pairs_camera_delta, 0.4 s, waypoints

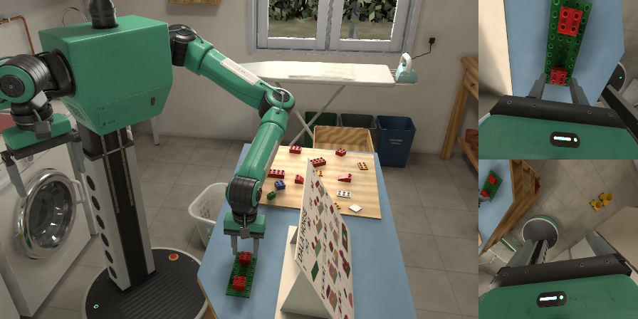R -379 37 798, 2 86 51, -71 37 -60, 110. L 17 264 1134, 2 87 50, -98 -8 17, 49. Base. Camera 840, -2 -86 -50

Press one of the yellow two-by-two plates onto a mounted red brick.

R: position x=+0 y=-1 z=+1 rotation rx=-0.1 ry=+0.0 rz=+0.0 | L: position x=+32 y=-88 z=+112 rotation rx=+0.0 ry=-0.1 rz=+0.0 | base forward=+0 left=+0 turn_left=+0.0
